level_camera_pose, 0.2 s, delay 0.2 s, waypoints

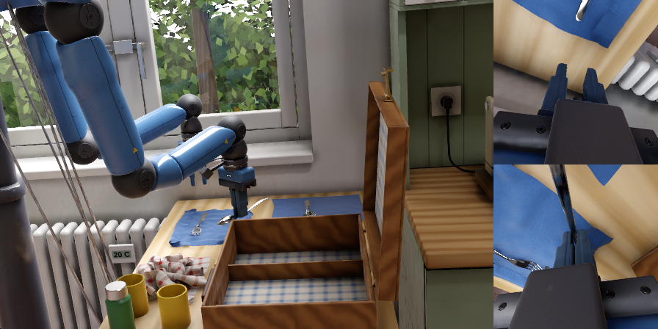R -73 594 1575, 1 100 0, 68 -1 -73, 6. L -199 568 1800, 0 100 0, -99 0 -15, 24. Base. Camera 659, -3 28 96, 100 10 0
R482649644501600500568499427006 L450642700500600500401500485024 B500500500

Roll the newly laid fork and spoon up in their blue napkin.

R472649649500600500585500448003
